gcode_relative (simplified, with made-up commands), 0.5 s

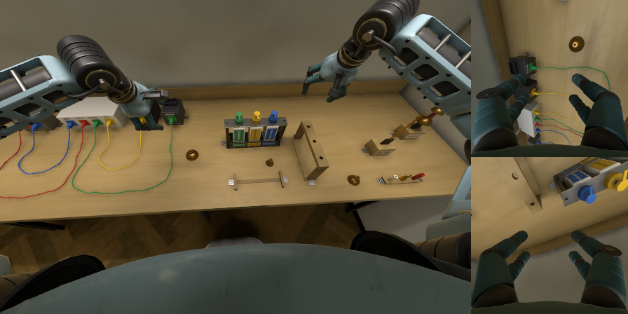R 542 -301 292, 42 -6 -91, 39 91 12, 64, tips 19 -40 131, 19 40 131, -19 40 131, -19 -41 131. L 513 222 250, 43 -1 -90, -90 1 -43, 66, tips 19 41 131, 19 -42 131, -19 -42 131, -19 41 131. Base. Camera 122 -5 599, 53 -4 -85, -7 -100 0

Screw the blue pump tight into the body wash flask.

M2
